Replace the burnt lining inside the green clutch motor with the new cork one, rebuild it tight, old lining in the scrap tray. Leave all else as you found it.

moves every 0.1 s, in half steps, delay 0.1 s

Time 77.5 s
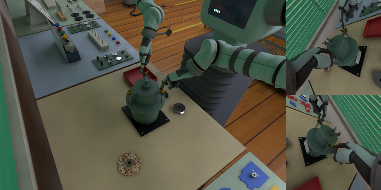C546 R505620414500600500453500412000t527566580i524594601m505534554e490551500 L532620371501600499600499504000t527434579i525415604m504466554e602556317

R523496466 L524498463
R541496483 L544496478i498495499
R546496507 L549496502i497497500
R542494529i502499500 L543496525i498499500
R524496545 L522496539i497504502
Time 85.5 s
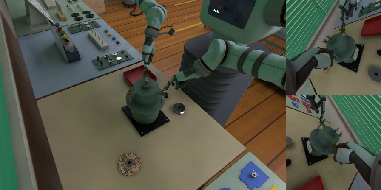C546 R509620416500600500453500412000t527566580i524592602m505534554e490550501 L539619371500600500600500504000t527434579i524408602m504466554e607555315

hold
R502496499
R502488499 L501486502
R502472501 L498464501
R495458506500502500500 L485446500
R481450514500506500500 L459442502
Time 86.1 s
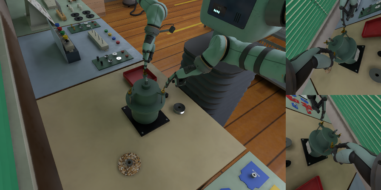C546 R509616416500600500453500412000t527566580i524592602m505534554e490548501 L539614371500600500600500504000t527434579i524408602m504466554e606553315

R469450522500508500500 L442450503
R457458530500510500500 L447468504
R455470530500508500500e516468539 L463482503501500502500
R467480523500506500500e513476528 L484490501e489494505
R483486512
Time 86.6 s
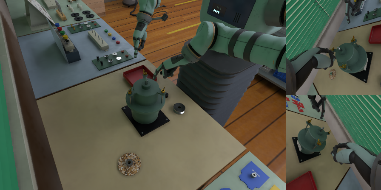C546 R499605423500600500447500415000t527566580i524592602m505534554e493538510 L526606372500600500600500504000t527434579i524408602m504466554e599546317

R493492504
hold
hold
L502498501
Lt500501501
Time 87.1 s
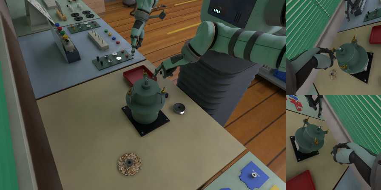C546 R497604423500600500446500416000t527566580i524592602m505534554e494537512 L526605371500600500600500504000t527434579i524408602m504466554e598546318

Lt499512513i499501501m500501509
Lt495535525i498502502m500494532
Lt490559525i497503502m500470547
Lt488564513i497503502m501450541
Lt489547501m501453521
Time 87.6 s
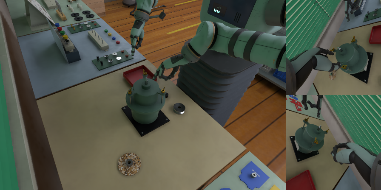C546 R497604424500600500446500416000t527566580i524592602m505534554e494537512 L526605372500600500600500504030t522474606i522410604m504454594e598546318

Lt493526496m501468505
Lm501485500
hold
hold
Rt500493507m500499504
Rt497473521i498499501m500502523
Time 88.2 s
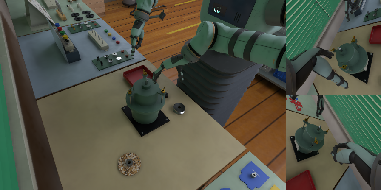C546 R497604423500600500446500416000t527566580i524592602m505534554e494537512 L526605372500600500600500504080t513511603i520412605m506411606e598546318

Rt491447526i497498502m500525545
Rt489437518i496497502m500545545
Rt488446505m501553528
Ri499498501m501535508
Rm501519500
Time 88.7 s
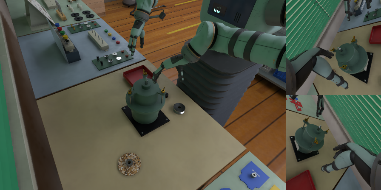C546 R497604423500600500446500416063t517505607i520590604m505571605e494537512 L526605372500600500600500504080t513511603i520412605m506411606e598546318

hold
Rt499502500i500499500m500499500 Lt500499500i500501500
Rt499509501i500494501m500491500 L496508501500502500500t500494502i500507501m500506500
Rt499515501i500488501m500488500 L490524501500506500500t500488501i500511500m500511500
Rt500513500i500486500m500488500 L488528502500508500500t500485501m500511500
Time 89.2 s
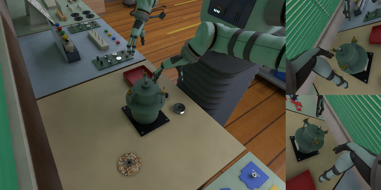C546 R497604423500600500446500416080t513494604i520587605m505585605e494537512 L526606372500600500600500503080t513509604i520417606m506412606e598546318

Rt500511500i500488500m500488500 L490524503500506500500t500488500m500511500
Rt500511500i500488500m500488500 L494514502t500490500i500506499m500512500
Rt500514500i500487500m500488500 Lt500489500i500511500m500512500
Rt500512500i500488500m500488500 Lt500488500i500512500m500512500
Rt500501500i500499500m500499500 Lt500489500i500512500m500511500
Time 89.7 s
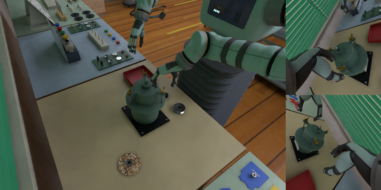C546 R497604423500600500446500416041t513513605i520567605m505567605e494537512 L523612372500600500600500499048t513491605i520429605m506431606e596551319

Rt501506498i500497499m500497499 Lt500497500i500505500m500506500
Rt500502500i500496500m500496500 L502504499t500497500i500504500m500504500
Rt500504500i500497500m500497500 L502520499500494500500t500498499m500502499
Rt500508498i499495499m500495499 L502530499500492500500t500499500m500501500
Rt500501500i500498500m500499500 L502528499t500497499i500502499m500502499
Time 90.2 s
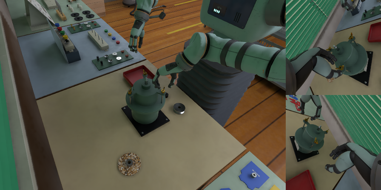C546 R497604423500600500446500416026t513521604i520559605m505559605e494537512 L523614372500600500600500501028t513482605i520440605m506441605e596552319

Rt500504499i500498500m500497500 L502522501t500499500i500501500m499500500
Rt500496501i500501501m500501501 Lm500499500
Lm500499500
Rm500501500 Lt500499500i500501500m500501500
Lt500496500i500505500m500505500
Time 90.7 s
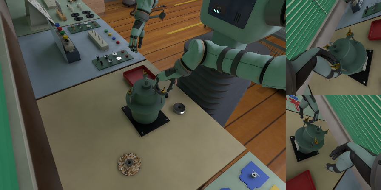C546 R497604423500600500446500416023t513522604i520558605m505558605e494537512 L523619372500600500600500503026t513480604i520442605m505441605e596556319

Lt500495500
Li500505500m500505500
Lt500496500i500505500m500505500
Lt500496500i500505500m500505500
Lt500496500i500505500m500505500
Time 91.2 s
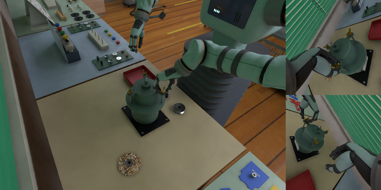C546 R497604423500600500446500416024t513521604i520558606m505558605e494537512 L523619372500600500600500503015t513475604i520448605m505447605e596556319

Lt499496500i500506500m500505500
Lt499498500i500506500m500501500
Li500502499m500501499
Lt501492497i499503498m500504498
Lt502486495i498505497m500507497
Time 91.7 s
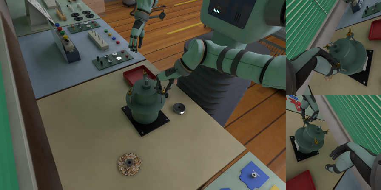C546 R497604424500600500446500416024t513521604i520558606m505558605e494537512 L523619372500600500600500503008t513473605i521453606m505451606e596556319

L502498499500498500500t502488496
L502496499500492500500
L502494501501486502500t501490497
L502494501501484502500
L502492501500482500500
